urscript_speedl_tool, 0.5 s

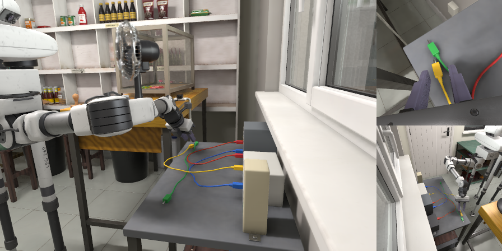R -4 305 1027, 38 75 54, 82 -1 -57, 30. Base. Camera 1095, -1 23 97, 100 3 0

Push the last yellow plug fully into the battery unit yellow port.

speedl(in_tool([-0.004, -0.008, 0.012, 0.06, 0.00, -0.05]), a=5)
rq_move(186)
set_base([0.000, 0.000, 0.000])
